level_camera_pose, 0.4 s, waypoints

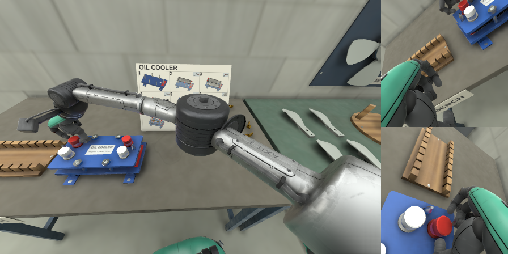R -393 357 295, 0 100 0, -98 0 22, 29, tips 16 16 107, 16 76 108, 6 43 73, -10 41 63, -21 39 58. L -511 318 29, 0 100 0, 9 0 -100, 27, tips 16 -18 107, 16 -76 108, 7 -43 74, -10 -40 66, -22 -39 60. Base. Head -15 36. Camera 1297, 2 68 73, 100 -3 0
R402589324500600500402500522029t500500500i500500500m500500500r500500500l500500500 L372579257500600500509500400027t500500500i500500500m500500500r500500500l500500500 B500500500 E500500

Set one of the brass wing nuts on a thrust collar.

R402587324500600500402500522027t500501499r500500502l500500501 L372579257500600500509500400028m500500499
